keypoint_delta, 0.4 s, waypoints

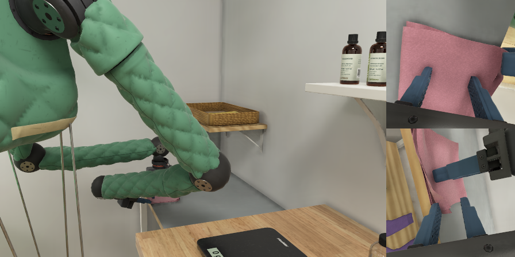R -174 528 1316, 75 39 54, 39 -91 13, 30. L -137 545 1383, 0 100 0, -95 0 -32, 55. Base. Camera 1360, 0 18 98, 100 0 0

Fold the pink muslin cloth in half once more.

R502500501 L494474505503502497511498500 B500500500
